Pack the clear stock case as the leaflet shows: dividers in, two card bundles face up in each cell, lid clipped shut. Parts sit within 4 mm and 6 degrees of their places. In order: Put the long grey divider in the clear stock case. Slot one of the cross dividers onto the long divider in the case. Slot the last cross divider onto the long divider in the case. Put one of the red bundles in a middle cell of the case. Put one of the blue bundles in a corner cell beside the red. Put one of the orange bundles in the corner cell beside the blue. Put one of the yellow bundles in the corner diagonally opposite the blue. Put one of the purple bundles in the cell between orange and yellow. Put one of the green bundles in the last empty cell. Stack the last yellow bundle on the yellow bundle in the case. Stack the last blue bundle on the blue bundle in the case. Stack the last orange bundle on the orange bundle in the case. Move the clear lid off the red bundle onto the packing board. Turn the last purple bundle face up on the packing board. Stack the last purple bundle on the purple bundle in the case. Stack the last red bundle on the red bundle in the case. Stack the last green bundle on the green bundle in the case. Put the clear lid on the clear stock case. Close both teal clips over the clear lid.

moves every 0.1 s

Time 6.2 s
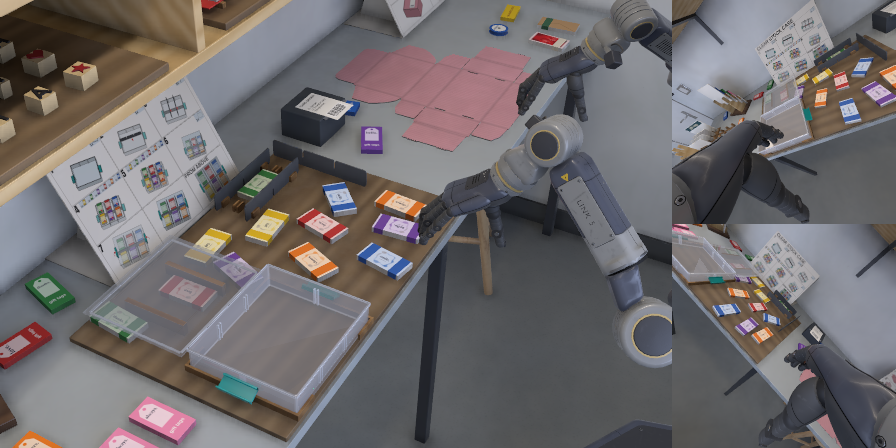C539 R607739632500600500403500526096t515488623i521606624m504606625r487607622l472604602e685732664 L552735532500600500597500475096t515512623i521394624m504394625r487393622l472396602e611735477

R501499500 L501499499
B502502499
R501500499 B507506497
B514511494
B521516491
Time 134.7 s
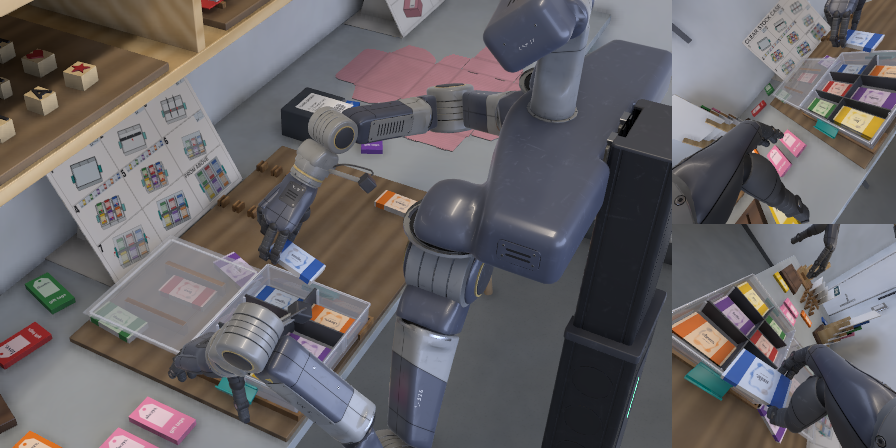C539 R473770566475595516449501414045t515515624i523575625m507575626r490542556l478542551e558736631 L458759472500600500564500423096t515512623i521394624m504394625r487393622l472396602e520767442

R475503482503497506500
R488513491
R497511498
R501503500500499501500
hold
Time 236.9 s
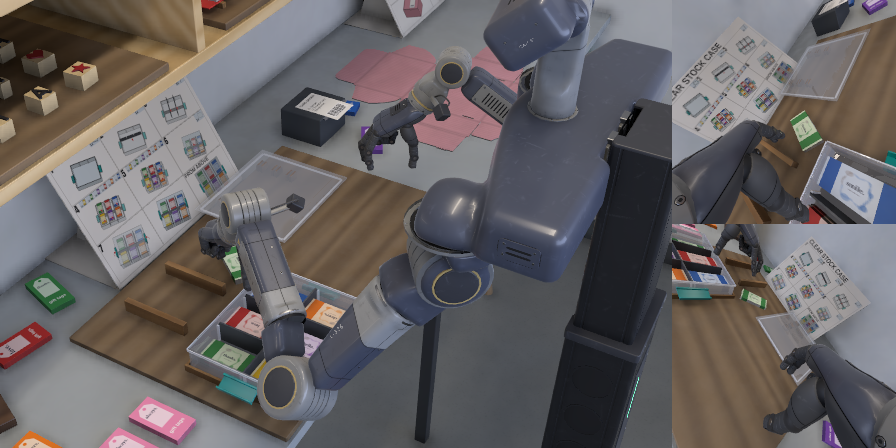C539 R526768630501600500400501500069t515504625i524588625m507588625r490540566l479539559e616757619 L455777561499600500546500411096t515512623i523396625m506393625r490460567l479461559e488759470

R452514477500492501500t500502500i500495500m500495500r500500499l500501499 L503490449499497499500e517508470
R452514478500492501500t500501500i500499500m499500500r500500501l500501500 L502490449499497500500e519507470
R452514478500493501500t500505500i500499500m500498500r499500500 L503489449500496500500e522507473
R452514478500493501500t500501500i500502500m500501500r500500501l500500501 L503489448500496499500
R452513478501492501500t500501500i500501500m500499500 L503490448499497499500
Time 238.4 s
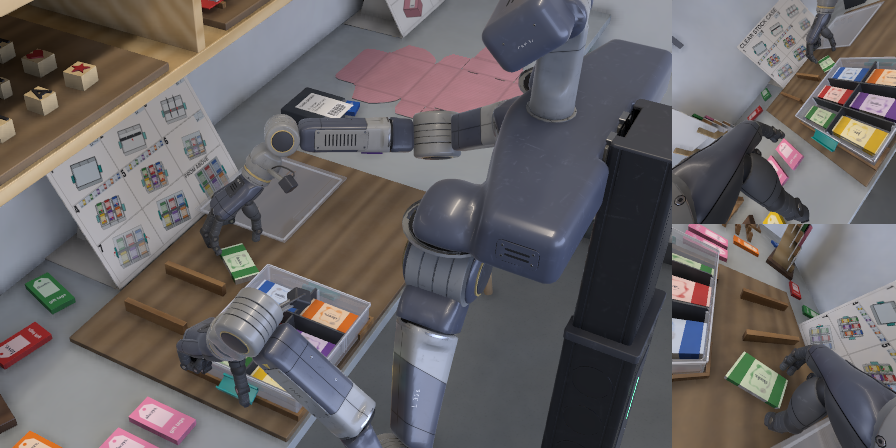C539 R451790596501600500408501460064t515507625i524586625m506586625r490540566l478539560e550744620 L458760478500600500563500422096t515512623i523396625m506393625r490460567l479461559e521765439

L503494476499498500500
L502496489
L501498497
hold
hold
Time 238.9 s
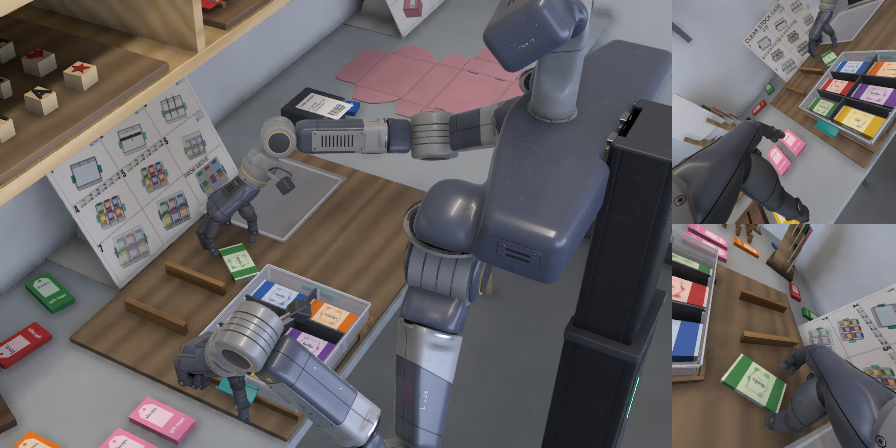C539 R450791596500600500409500459064t515507625i524586625m506586625r490540566l478539560e549744620 L458759472500600500564500423096t515512623i523396625m506393625r490460567l479461559e523763436

hold
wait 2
R502499501 L502499501
R502500502 L502499502
R502500502
hold
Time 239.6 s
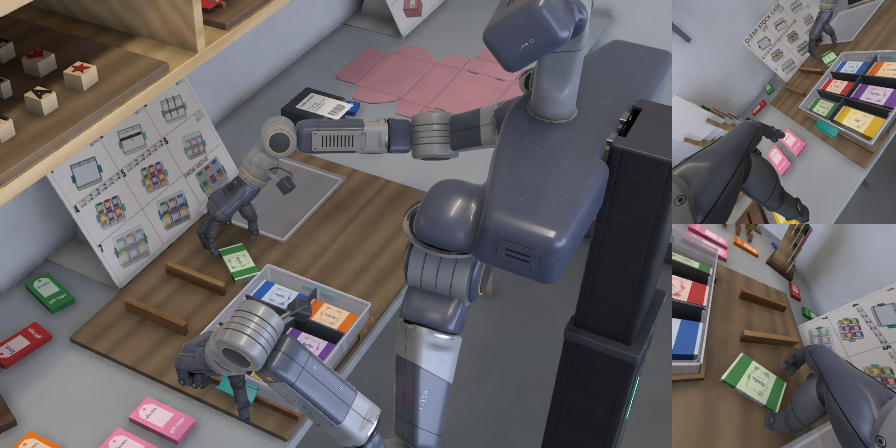C539 R450791596500600500409500459064t515507625i524586625m506586625r490540566l478539560e550745620 L458759472500600499564500423096t515512623i523395625m506393625r490460567l479461559e523763436

hold
hold
hold
R501506500t500504500i500495500m500495500
R501512500
R501511500i500495500m500495500
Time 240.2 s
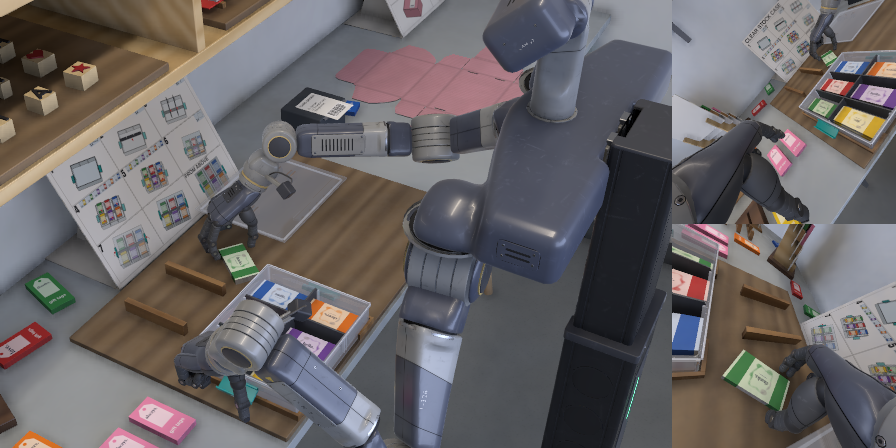C539 R450794596500600500409500459057t515510625i524582625m506582625r490540566l478539560e550746619 L458759472500600500564500423096t515512623i523395625m506393625r490460567l479461559e523763436

R501507500t500504500i500495500m500495500
R501503500i500495500m500495500
Rt500504500i500495500m500495500
Rt500504500i500495500m500495500
Rt500504500i500495500m500495500
Rt500502500i500499500m500499500
Rt500507499i500499500m500498499r500500498l500500499
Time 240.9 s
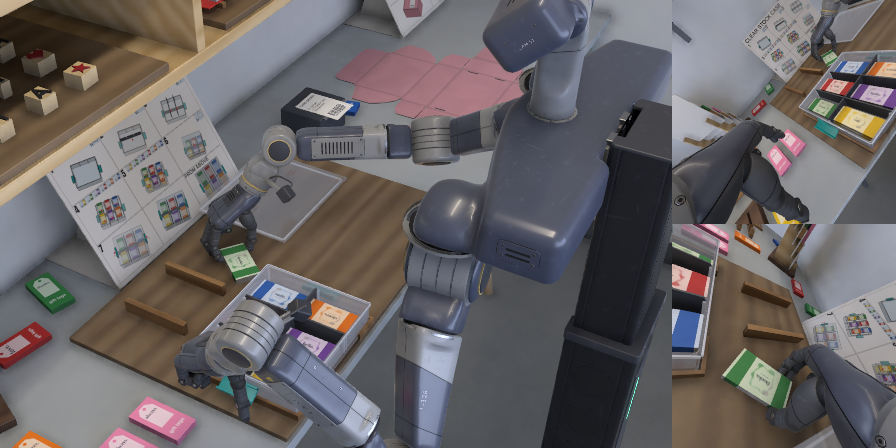C539 R450796596500600500409500459047t515513625i524575625m506575626r490540566l478539560e550746618 L458759472500600500564500423096t515512623i523395625m506393625r490460567l479461559e523763436

Rt500512498i500497499m500497498r500500497l501500497
Rt500512498i499495499m500495498
Rt501512499i499493499m500493499r500500497
Rr500500497l501500498
Rl500500498
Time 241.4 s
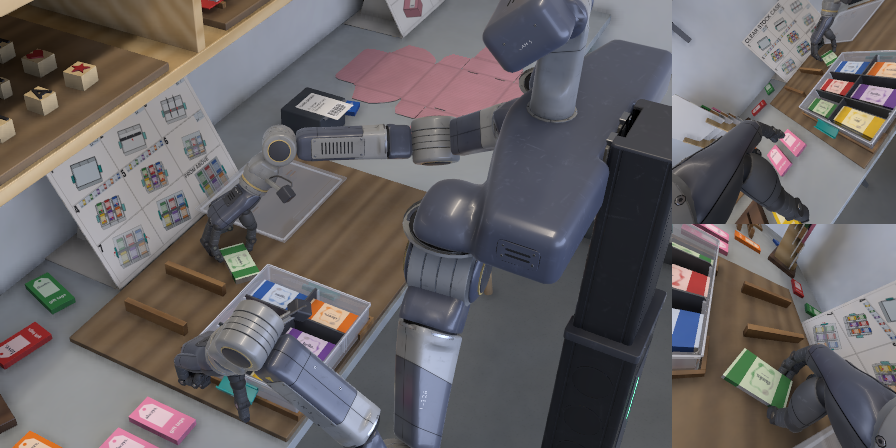C539 R450796596500600500409500459046t515515625i523575625m507575625r490540562l479539556e550746618 L458759472500600500564500423096t515512623i523395625m506393625r490460567l479461559e523763436

R502493500r500500497l500500498
R502481500r500500497l500500498
R501467496501499500500e496485508
R501458488502497501500r500501497l500501498e493481508
R501462474503493503500e491486502
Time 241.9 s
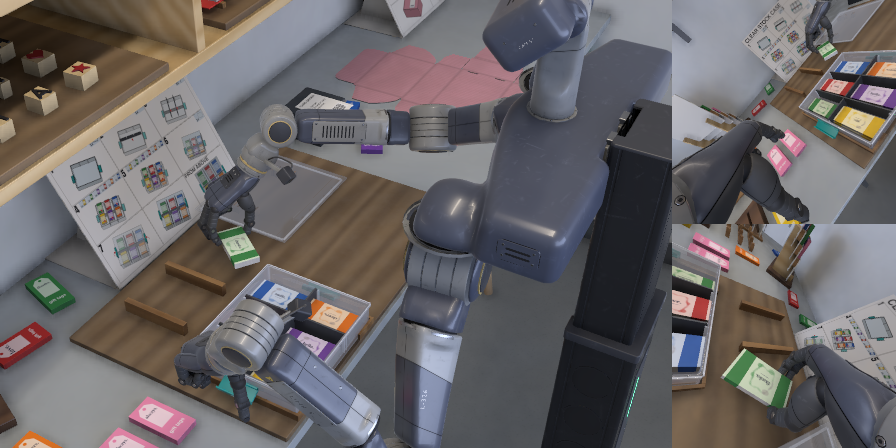C539 R450781592498600502410499456046t515514625i523575625m507575625r491540558l479540553e548741621 L458759472500600499564500423096t515512623i523395625m506393625r490460567l479461559e523763436

R501477457505489505500e489494495
R501489446506487506500t501513498r499501499l500501499e487498490
R500493445507486507500e485498487
R501494445507486507500e484498484
R501495445507486506500r500502499l500501499e482496482
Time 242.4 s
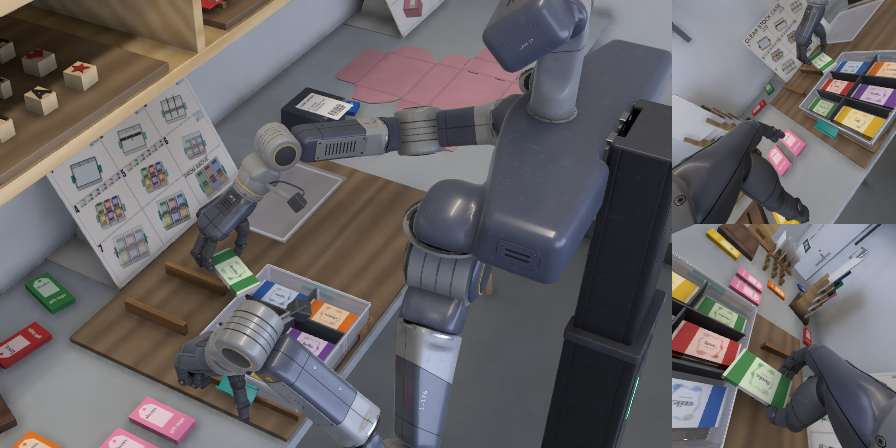C539 R449775563485598513424497435045t516515624i523575625m507575626r490541557l478541552e542739616 L458759472500600500564500423096t515512623i523395625m506393625r490460567l479461559e523763436

R502495445507486506500e481494481
R502494445506485507500e481493479
R501494445506485507500
R501495446507486507500
R502495453506488506500
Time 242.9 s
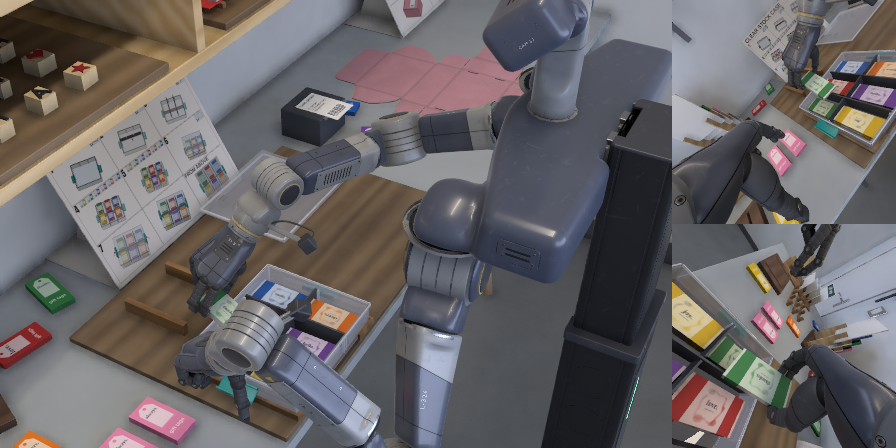C539 R448773533469593519445499416045t516515624i523575625m507575626r490543556l478542551e531735603 L458759472500600500564500423096t515512623i523395625m506393625r490460567l479461559e523763436

R502496466504491504500
R501497481502495503500
R501498492
hold
hold
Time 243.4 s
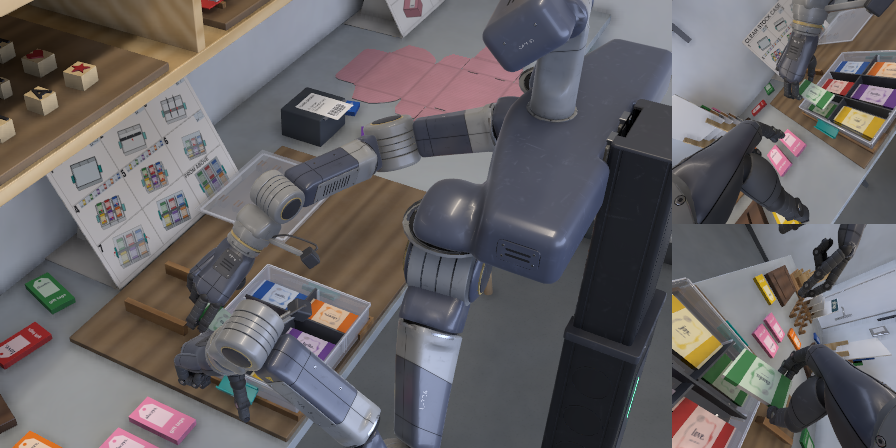C539 R448772526465591520450500413045t516515624i523575625m507575626r490543556l478542551e527734597 L458759472500600499564500423096t515512623i523395625m506393625r490460567l479461559e523763436

hold
hold
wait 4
R503511499500499499500
R504521498500498498500e502507498
R505523498499498499500e503508499
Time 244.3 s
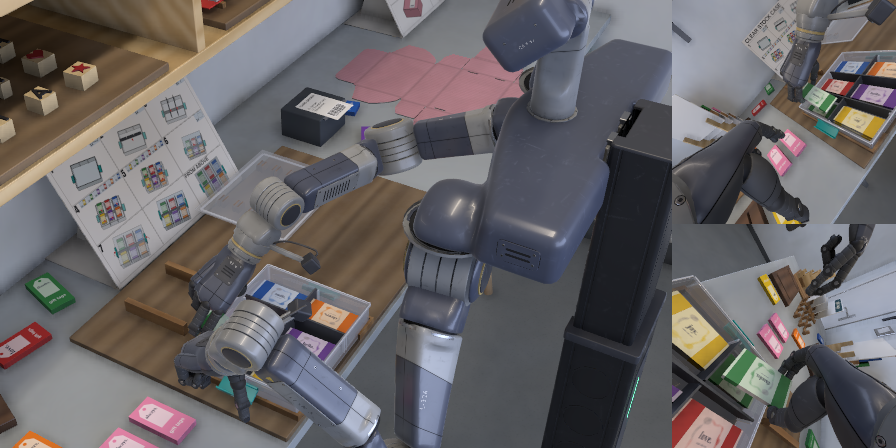C539 R448777525466592519452500412045t516515624i523575625m507575626r490543556l478542551e528736597 L458759472500600500564500423096t515512623i523395625m506393625r490460567l479461559e523763436

R505518498
R504511499
hold
R502499500
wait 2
R502500500t500511499
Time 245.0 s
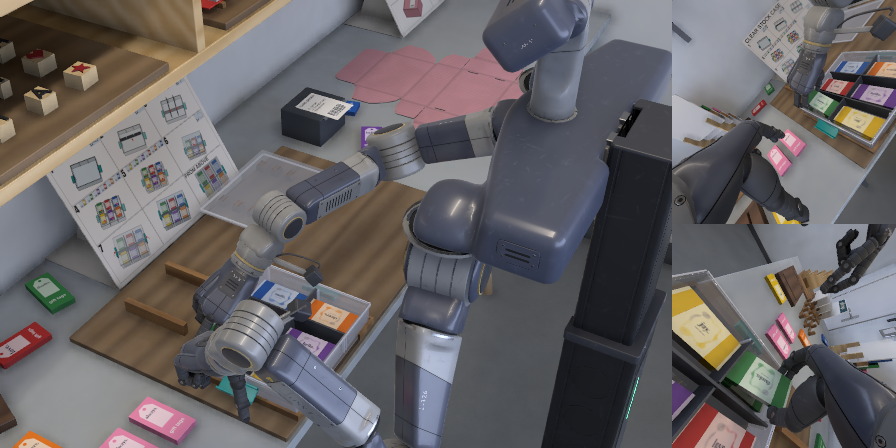C539 R449782525466592518452500412045t516515624i523575625m507575626r490543556l478542551e529738597 L458759472500600500564500423096t515512623i523395625m506393625r490460567l479461559e523763436

R502501500t500505500i500498500m500497500
Rt500499500i500501500m500501500
Rt500499500i500502500m500502500
Rt500497500i500503500m500503500
Rt500496500i500504500m500504500
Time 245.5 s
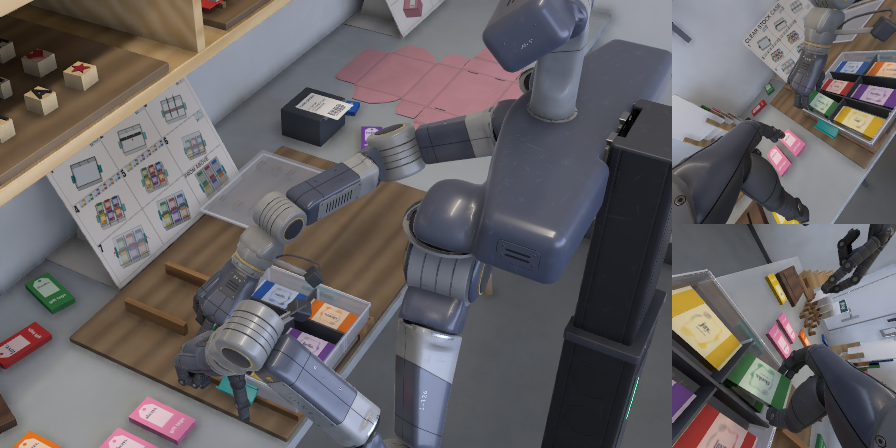C539 R450783525466592518452500412050t515512625i523577625m507577626r490543556l478542551e529739597 L458759472500600500564500423096t515512623i523395625m506393625r490460567l479461559e523763436

Rt500495500i500506500m500507500r500499502l500499501
Rt500499500r500498506l501498505
Rr500499504l500499503
Rm500501500r500497504l501498505
R501498502t500497500i500506500m500504500r500498504l500500503 L501500502t500490502i501504501m500505501
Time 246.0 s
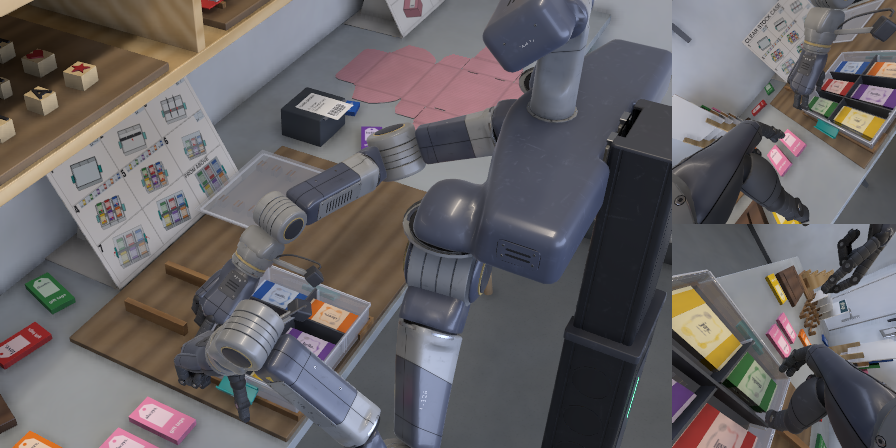C539 R450783525466592518452500412058t515510625i523582625m507584626r490541561l478540555e529739597 L458759472500600500564500423096t515512623i523395625m506393625r490460567l479461559e523763436

R503493510500503500500i500507500 L501502512500499500500t500482502i501512501m500513501
R506488521499507500500i500507500l500500502 L500504524500498500500
R509489536497511500500i500502500r500500502 L499507538500497501500t500490500i500507499m500511500
R512494548495515499500i500499500r500501501 L498509548500495501500i500506499m500504500
R514497553495517499500r500501501l501500501e527511531 L498510553500495500500i500503500m500504500
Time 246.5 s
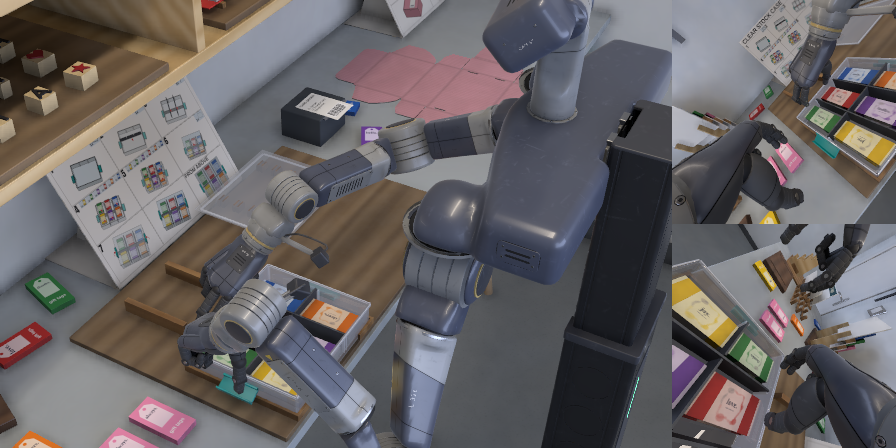C539 R453779539469593519439496421067t515507625i523589625m507587626r490539565l478540559e536742607 L457762487500600500568500427070t515494625i524409626m506408626r490460567l479461559e519766442

R514500554496517499500r500501501e529510528 L498511553500495500500i500503500m500504500
R513502553496517499500l500499501e530512523 L498511551501495501500t500495500i500499500m500502499r500500499
R513502552496517499500e531513520 L498511551501495501500t500500499i500501500m500502500
R514502553496518499500e531512517 L498511552500495501500t500497500m500502500
R514501554496518499500 L498510552500495501500t500503500m500501500
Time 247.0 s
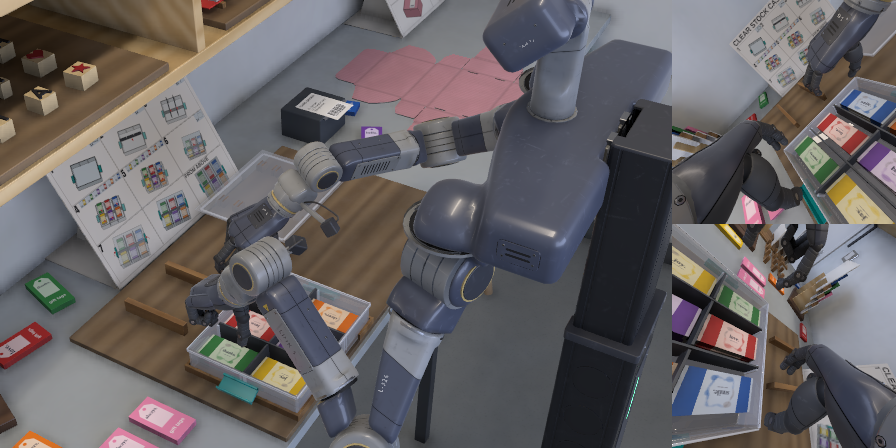C539 R460779569477595520416491446066t515506625i523588625m507587626r490540566l478539560e554748620 L455769516500600500575500434065t515492624i524412626m506412626r490460566l479461559e509767451

R513502554496517499500l501500500 L497510552501495501500
R513502554495517499500 L497511552501495501500t500502500e474494523
R513501554495517499500 L497511552500495501500e473492526
R513502553496517498500 L497511552500495501500e474492530
R513502553496517499500 L498511552501495501500e477491533
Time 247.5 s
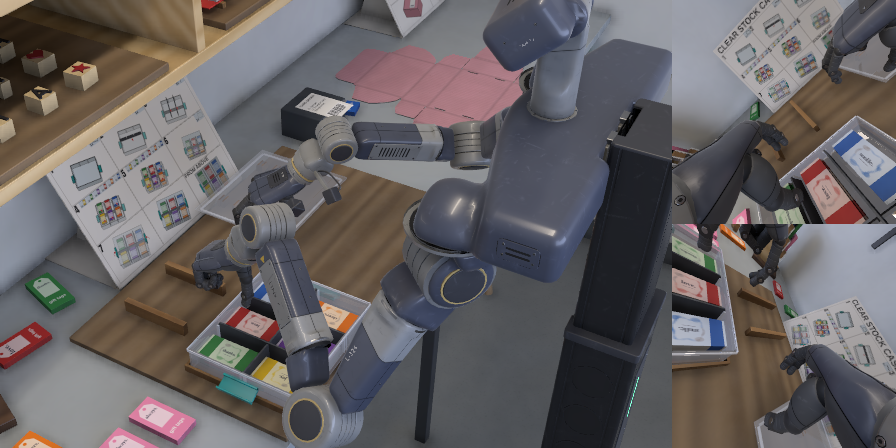C539 R468781599485597517403490477066t515506625i523588625m507587626r490540566l479539560e570754625 L453775545499600500581500441067t515494624i524412626m506412625r490460566l479461559e495764465

R513501554496517499500 L497511551501494501500e479490535
R514501554496517499500 L496511551501494501500e481488538
R514502553496517499500 L496511551501495500500
R513502553496517499500 L496510551501495500500
R513501553496518499500e509496506 L496511551501495501500
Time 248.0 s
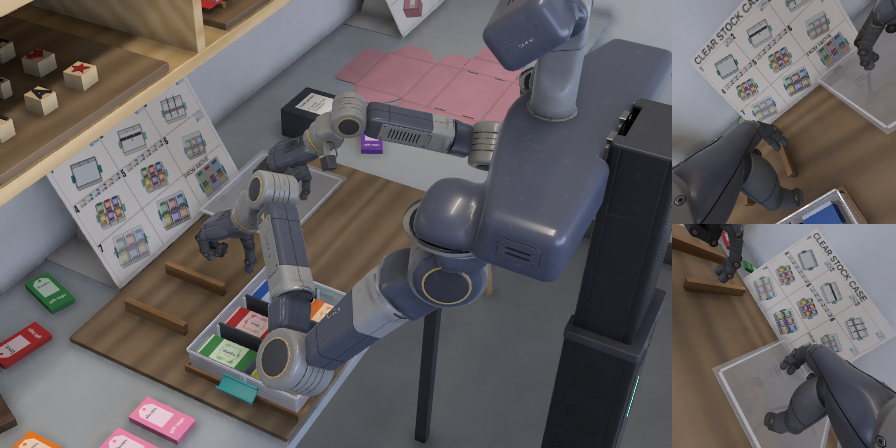C539 R475782629492599512401491510066t515506625i523588625m507587626r490540566l479539560e580755626 L452781574499600500586501449067t515494624i524412626m506412625r490460566l479461559e485757487

R513501553496518499500e507494507 L496511551501495501500
R513501554496517499500e504494506 L496510550501494500500
R513502553496517499500e502493506 L496510549501494500500
R513502553496517499500e500492506 L496510547501495501500
R513505552496517500500e497492506 L497507537501496501500
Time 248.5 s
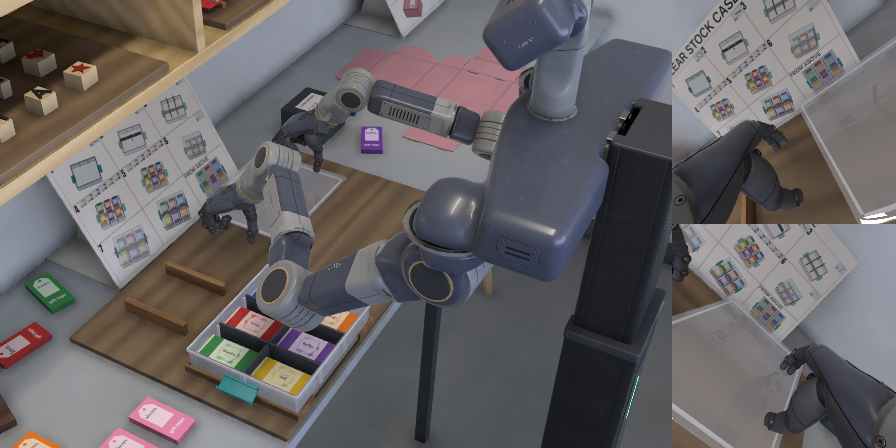C539 R482784658497600505410495543066t515506625i523588625m507587626r490540566l479539560e583752630 L450788603498600501591502458067t515494624i524412626m506412625r490460566l479461559e485747513

R512508548496516500500e495492506 L498504524
R509510535498512499500 L498502511501498500500
R505510520499507499500
R503507508500503500500 L500499498500500500500
hold
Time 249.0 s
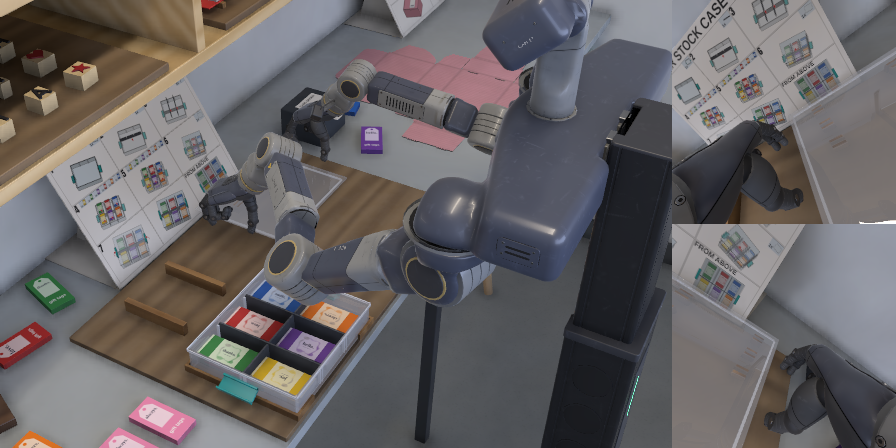C539 R486789675498600500419498559066t515506625i523588625m507587626r490540566l479539560e581749631 L449789610498600501592502460067t515494624i524412626m506412625r490460566l479461559e487743520

hold
hold
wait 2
R500499498 L500499498
R499499497 L499499497
R499499496 L499500496
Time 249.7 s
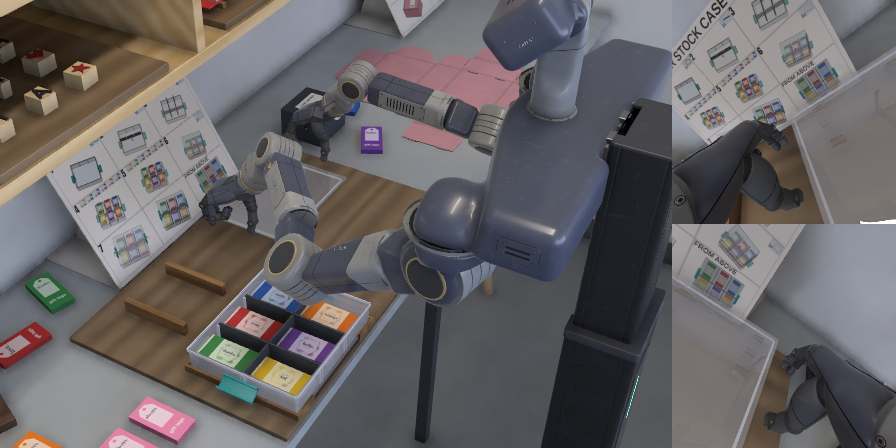C539 R486789675498600501419498559066t515506625i523588625m507587626r490540566l479539560e581750631 L449789610498600501592502460067t515494624i524412626m506412625r490460566l479461559e487743520

hold
hold
hold
R500505498 L501505501
R500510497 L501510502
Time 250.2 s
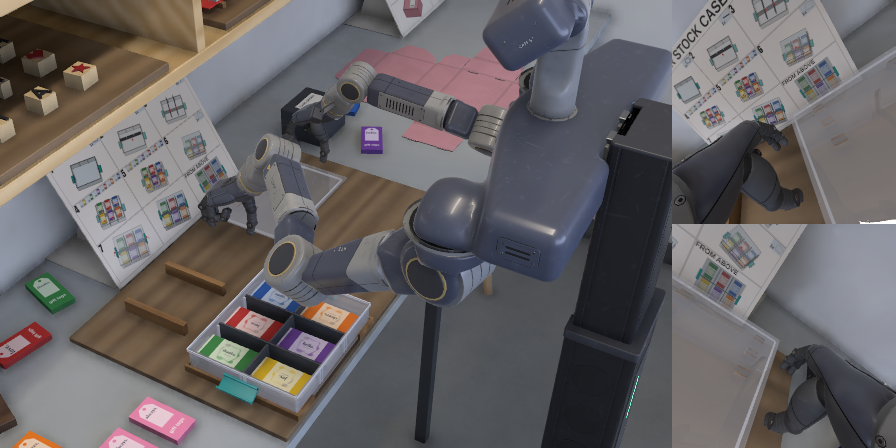C539 R486790675498600501419498559066t515506625i523588625m507587626r490540566l479539560e581750631 L449790610498600501592502460067t515494624i524412626m506412625r490460566l479461559e488744520

R499510494 L503510504
R497507492 L504507506
R497503492 L504502506
R497500493 L503500504
R498499494 L503499502
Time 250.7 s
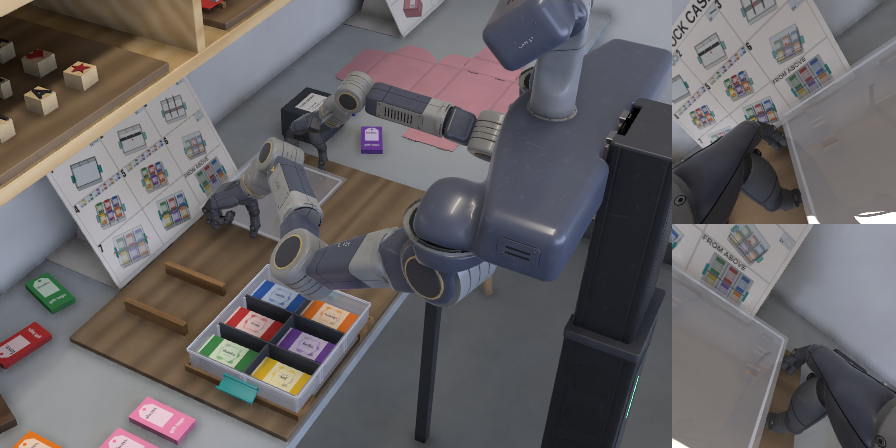C539 R485794672498600501419498559066t513507625i523588625m507587626r490540566l479539560e581752629 L450794613498600500592502460067t513493624i523412626m506412625r490460566l479461559e490743523

hold
Lt503501500i501501499
Rt503499500i502499500 Lt504501500
Rt504499500
Lt505500501
Rt505499500i502499500 L503498501
Lt506500501i501500501
R499498496i502499500 L503497501
R499493496t505499500 L503493501t507500500i502500501
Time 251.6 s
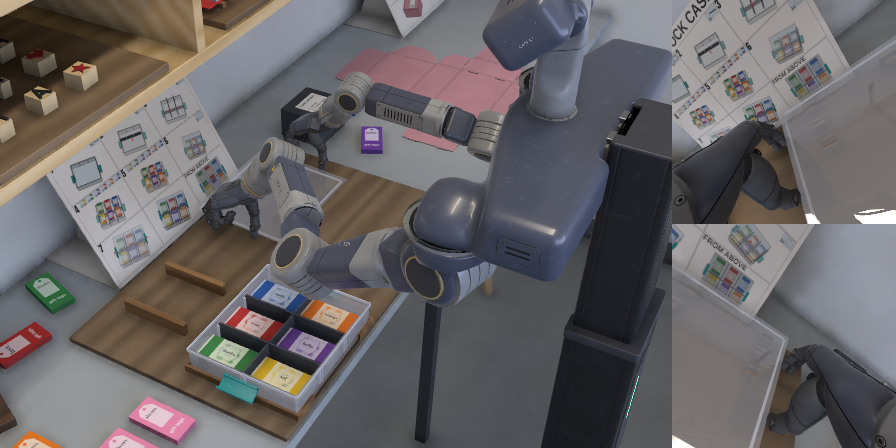C539 R485794672498600501420498559066t513506624i523587625m507587626r490540566l479539560e581752629 L450794613498600500592502460067t513494625i523412625m506412625r490460566l479461559e490743523

R499487496 L502487501t505501500i501501500m500501500
R498479496t506500500i502500500 L502478501t503496500i500503500m500503500
R499472493 L503471498t502491500i500505500m500505500r500500497l500500497
R500470481e501492506 L504469486t502490500i500505500
R501472468 L505472473t503493500i501503500m500502500r500500497e486504477
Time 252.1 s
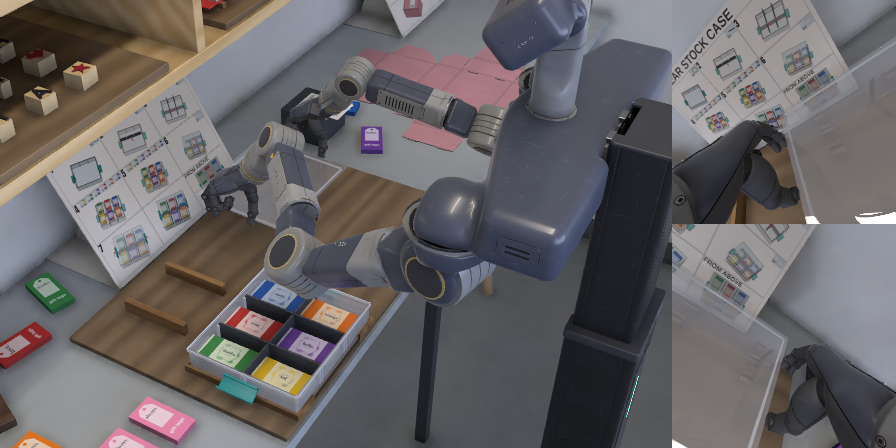C539 R485783670498600501420498559066t515506624i524587625m507587626r490540566l479539560e581749631 L450783610498600500592502460059t512489624i523414626m506416625r490460564l479461557e487742520

R502482458 L506483463t503499500i501502500m500499500r500500497l501499498e487511469
R503493453 L507493458t503502500i501500500m500498500l501499498
R503498451 L507498456t503503500r500499498l500499498
R503499450 L507499455i501500500m500498500l500501500
R503499450 L507499455t504503500r500499501l500501501
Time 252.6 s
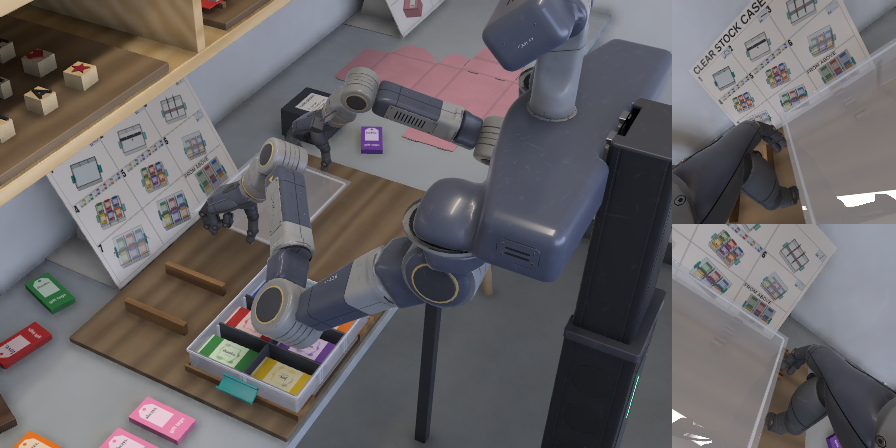C539 R487779647498600502420498559066t515506624i524587625m507587626r490540566l479539560e584755627 L452779587497600501592503461060t511489624i522414626m506415625r490460561l479460555e483752501

R503499451e496508491 L506499455l500501502
R503499451e495507492 L506499456i501499500m500499500r500500502
R503499450e493507491 L507499456r500500502l501500502e510514464
R503499450e491507490 L507499455t503502500e513514464
R503499450e489507491 L507499455r500500502e517515466
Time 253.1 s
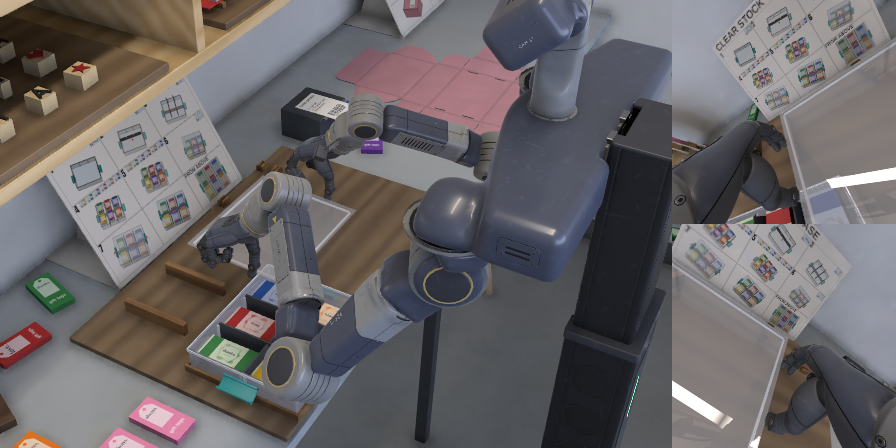C539 R489779622498600502420498559066t515506624i524587625m507587626r490540566l479539560e582760622 L454779563497600501592503461062t512490624i522414626m506414625r490459563l479461557e489761480

R504499451i500499500e487506491 L507499456l500500501e521515468
R504499451e485505490 L507499456e525514470
R504499451e483504490 L507499456e529514472
R504499451t504500501i501500500e481503489 L507499456e532513474
R504499452e479503488 L507499456e534512477
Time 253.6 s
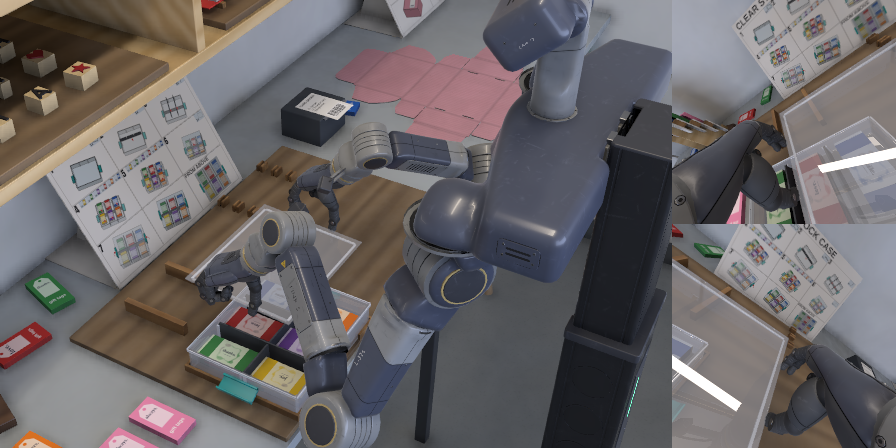C539 R491779597498600501419498559066t515506624i524587625m507587626r490540566l479539560e575763616 L456779538497600501592503461062t511490624i522414626m506414625r490459565l479461558e504769463

R504499452e477502487 L508499456e537512481
R504499452e475501486 L507499456e540511486
R504499452t503499500m500499499e474500484 L507499457e541510492
R504500454t501504500i500497500m500497499r500500499l500500499e474499483 L507500458e539508497
R504501457t501508500i500495500m500495499r500500497l500500497e476499482 L507501461e535507501
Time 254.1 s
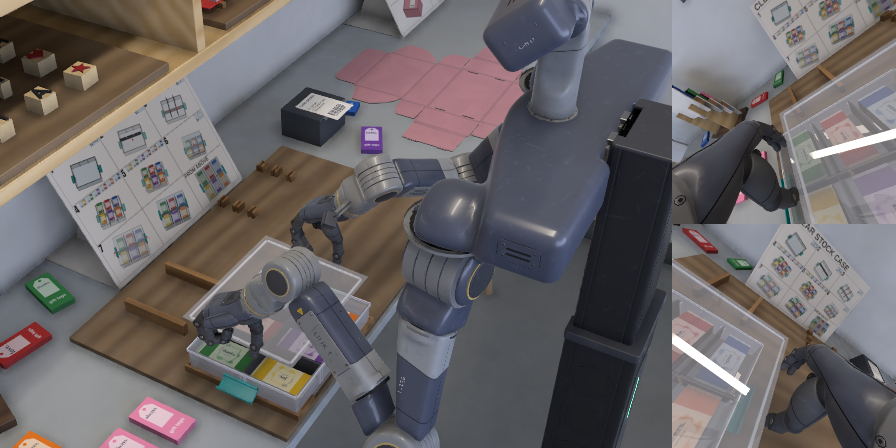C539 R493779573498600501419498559065t514506625i523587625m507586625r490540566l479539560e562763608 L458779513498600501592503461062t511491624i522414626m506414625r490459565l479461558e527775457

R503502467t501511500i500494500m500495500l501500497e482499485 L506502471t504502501
R502502478t502508499i500496500m500498500r500500497 L505503482
R502501488t502502499i501499500m500501500r500500497l501501497 L504501492
Rt502498500i501501500m500503500
R501500498t502496500r500501498l500501498
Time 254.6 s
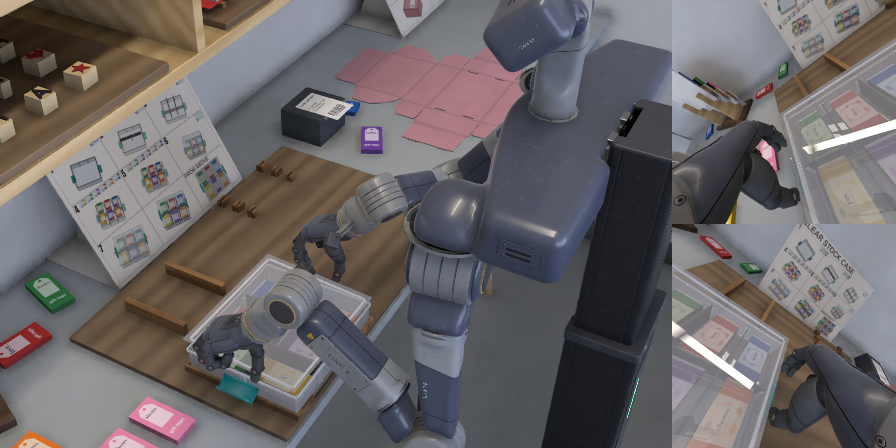C539 R494780563499600501420498559056t513513624i522585625m507584625r490540561l479540555e557763604 L459780503498600500592502460063t511491625i522414626m506414625r490459565l479461558e536777459

Rt502496500i501501500m500502500
Rt502496500r500501500l500500501
Rm500502500r500500502l500500502
Rt502496500i502502500
Rr499500502l500500502
Rr499500502 L502500502
R500502500499499499500l500499502 L503503502500500499500
R500506501 L504506503500500498500
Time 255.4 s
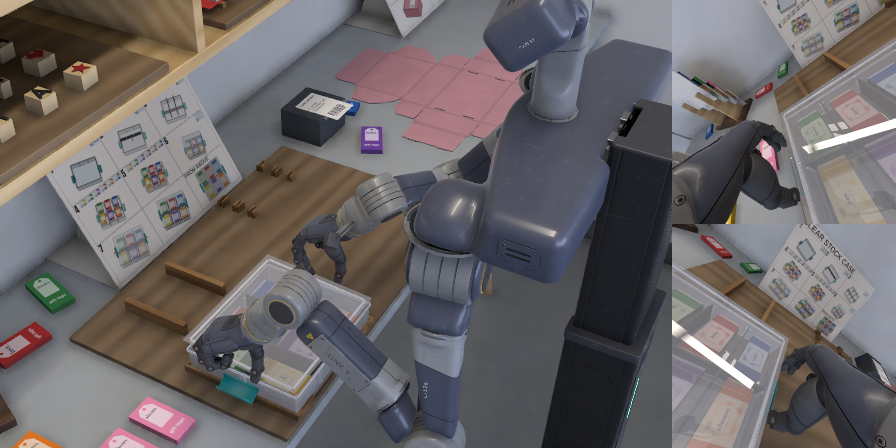C539 R494780563499600501419499559062t513510624i522586625m507587625r490541564l479540557e557763604 L460781503499600500592501461063t512491625i522414626m506414625r490459565l479461558e536777459

R500507500499499499500r500500501 L504508503500499498500
R500507500499498499500 L504507503500499498500
R500505499 L503506503
R500504499 L503504502
hold
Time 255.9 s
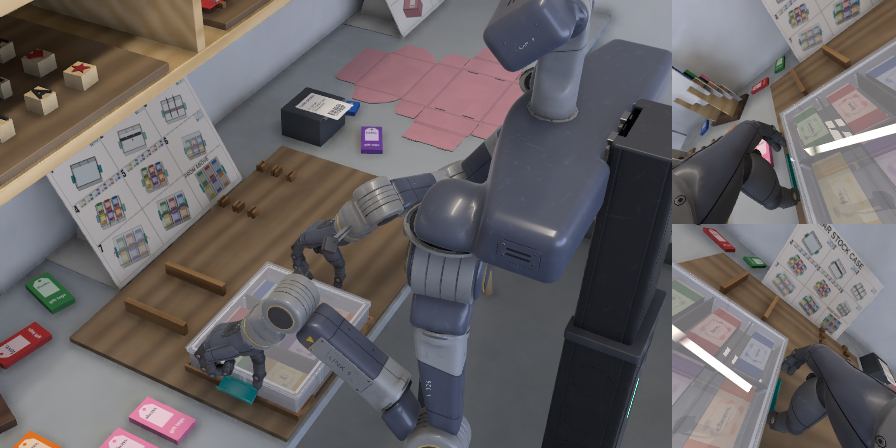C539 R493784564501600500419501558062t513510624i523586625m507587625r490541564l478539558e560765604 L460785504501600500592499462063t512491625i522414626m506414625r490459565l479461558e538778462

hold
R501499498
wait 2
R500500498r500500501 L502501502t503502500l500500501
R501501499t502497500i501501500 L502502501m500499500r500500501
R504501504t502496500i501502500m500502500l500500501 L500501497t503503500i501498500m500498500
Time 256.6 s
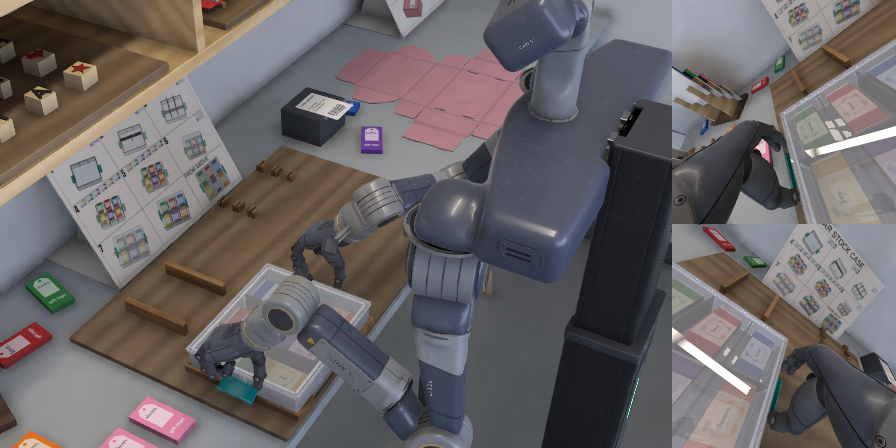C539 R494785564501600500419501558062t513509624i523586625m507587625r490541565l478539558e560765604 L460785503501600500592499462063t512491625i522414626m506413625r490459565l478461559e539778462

R507500509499500500500t502495500i501503500r500500501 L497500492t503504500i501497500
R507499510495501503500 L495499490504500498500m500498500e497500500
R506498509491502506500 L495498490510499495500e497501505
R507498508488502507500 L496498490513498494500e496501504
R507498508487502508500l501500500e539513497 L496498489514498493500e495500500
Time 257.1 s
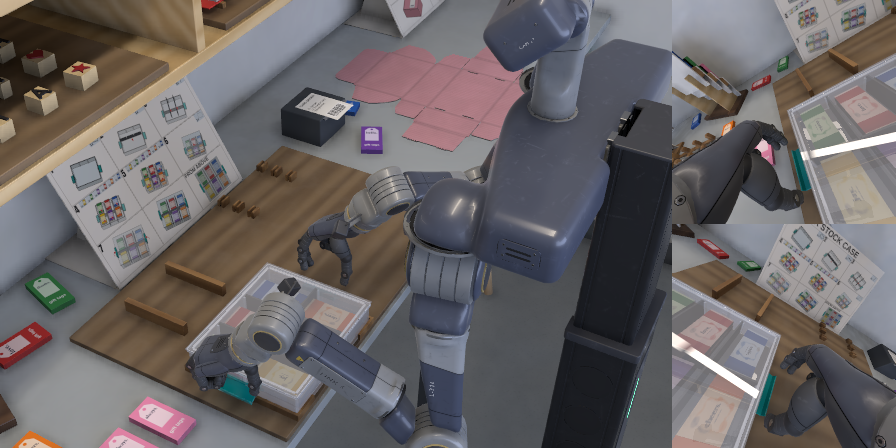C539 R496784568494599488420503560069t515505624i524589625m507588625r490541566l478539559e573770605 L457785499507599512593498463069t515495625i523411626m506411625r490459566l478461559e538778463

R507498508486503509500e543513491 L496497489515498493500e494499498
R506498508486503509500e545513484 L495497489515498493500e493499498
R506498508486503509500e542511481 L495498489514498493500e493499498
R506498507487503509500e537504490 L496499491513498494500e493499498
R505499506490502507500e527499499 L497499493510499495500e495500499
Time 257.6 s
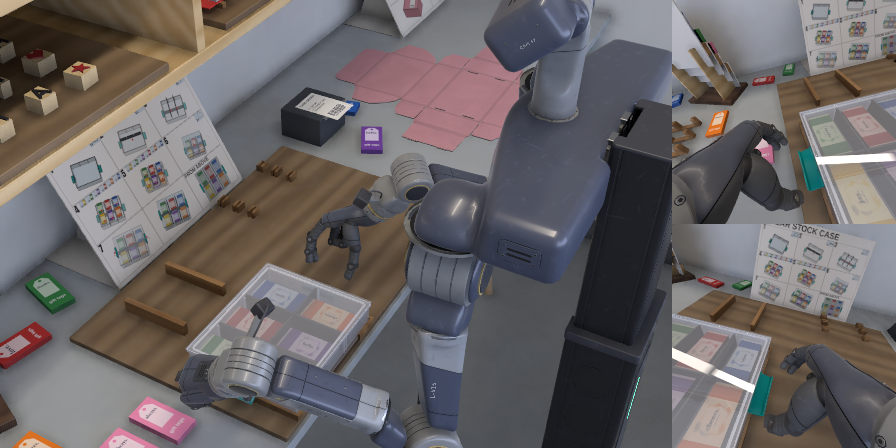C539 R498783571476590463422505563069t515504624i524589625m507588625r490541566l479539559e596775598 L455784494519590539594495465069t515495625i523411626m506411625r490459566l478461559e534778462

R504499505493501504500e517498501 L498499495507499497500e496500500
L499499497504499498500e498500501
L501499499
hold
R501500501
hold
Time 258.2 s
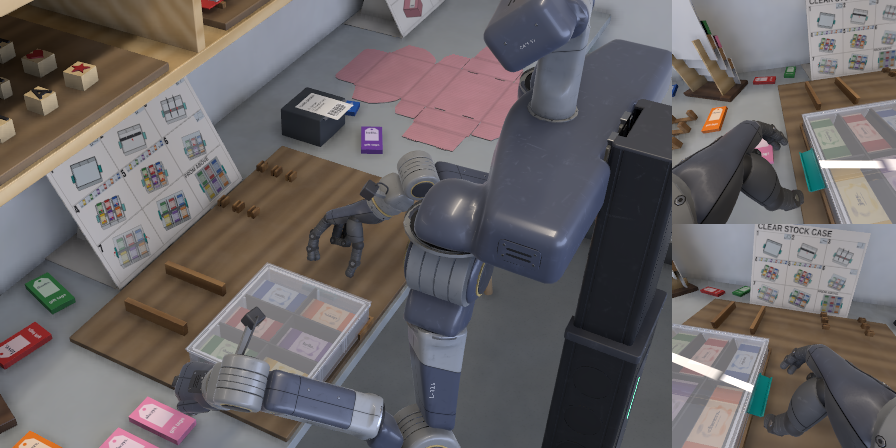C539 R499783572473587458423506563069t515504624i524589625m507588625r490541566l479539559e600774599 L454783493522586545594494465069t515495625i523411626m506411625r490459566l478461559e533777462

hold
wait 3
R502500501 L502499501
hold
R502500501
hold
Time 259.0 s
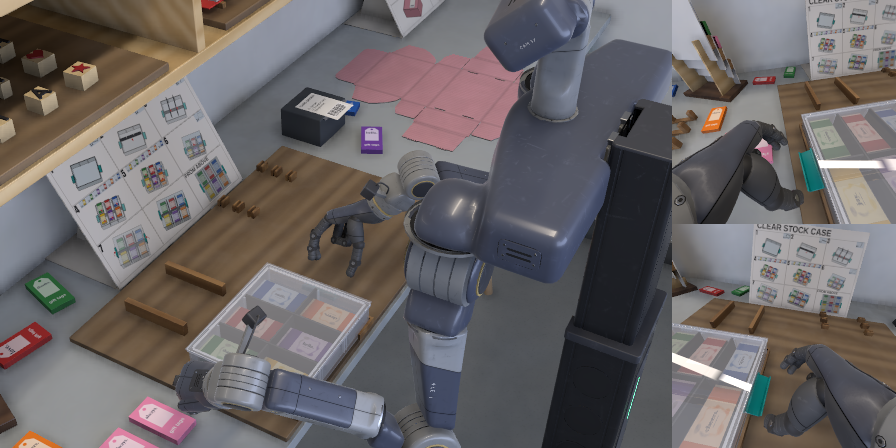C539 R499783572473587458423506563069t515504624i524589625m507588625r490541566l479539559e601774599 L455783494522587545594494465069t515495625i523411626m506411625r490459566l478461559e533778462

hold
R500502499t500506500i500495500m500496500 L500503501t500496500i500503500m500504500
R500505499t500514500i500488500m500488500 L500505502t500489500i500511500m500512500
R501507499t500514500i500488500 L500507502t500489500i500511500m500512500
R501509500t500511500i500489500m500489500 L501508501t500490500i500511500m500512500
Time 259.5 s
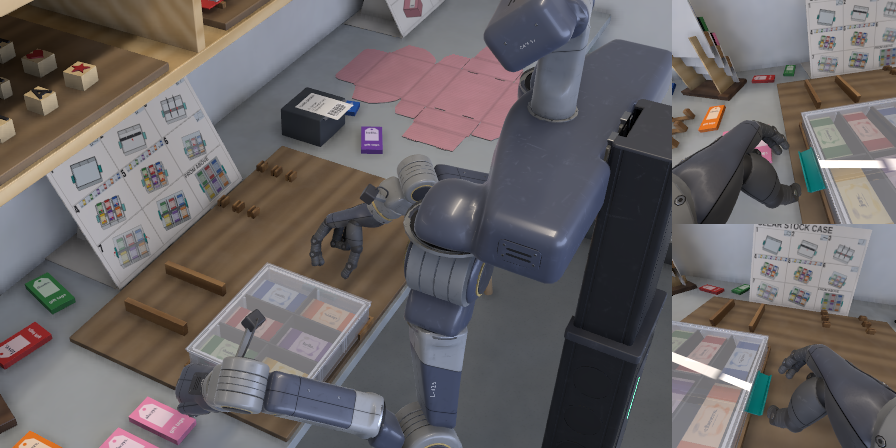C539 R499786572473587458423506563046t515517624i524578625m507578625r490541566l479539559e601774599 L454786494522586545594494465049t515486625i523421626m506422625r490459566l478461559e534778464

R501509500t500503500i500499500m500499500 L502509501t500497500i500505500m500505500
R501509499i500498500m500498500 L502509501t500498500i500505500m500504500e503503512
R501510499t500498500 L501510501t500497500
R500511499t500503500i500496500m500497500r500500499l500500499 L502510501t500499500i500501500
R500510498t500502500r500499500l500500501 L502509501t501494499i500503499m500503499r500500499l501500499
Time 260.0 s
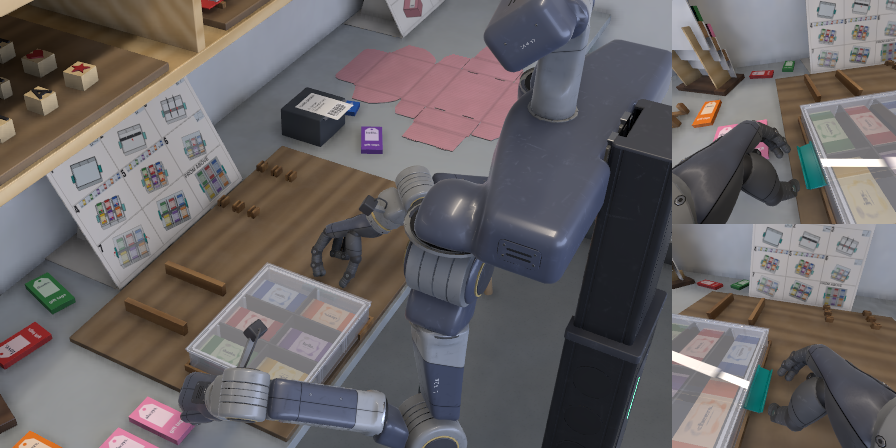C539 R499791571473587458423506563040t515519624i524574625m507574625r490540566l479539559e604773601 L455791495522586545594494465039t515481625i523427626m506427625r490459566l478461559e536779469

R500508497t500503500i500499500l501500500 L502508502t500498500i501500500m500499500r500500501l501500500
R499506496t500501500r500500501l500500501 L503506504m500499500
R498504495t500503500i500498500m500499500r500501500l500500499 L504504505i500499500l500500501
R497501493t500499500i500499500m500501500l500501500 L505502506
R497499493t499500500i501500500m500500501l501500500 L505499507
